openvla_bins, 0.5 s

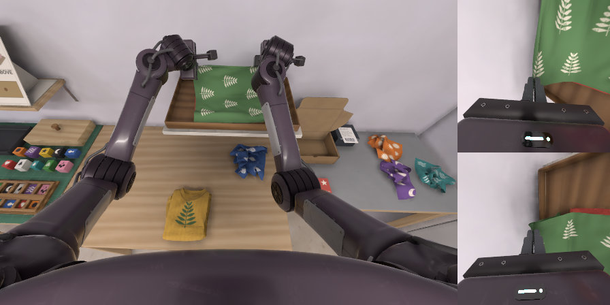R 128 -326 662, 0 -32 95, 0 95 32, 2. L -127 -326 662, 5 -31 95, 0 95 31, 2. Base. Head 0 55. Camera 1643, 0 -57 -82

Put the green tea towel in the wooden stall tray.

128 157 129 117 128 128 0 128 157 128 117 128 128 0 128 128 128 128 128
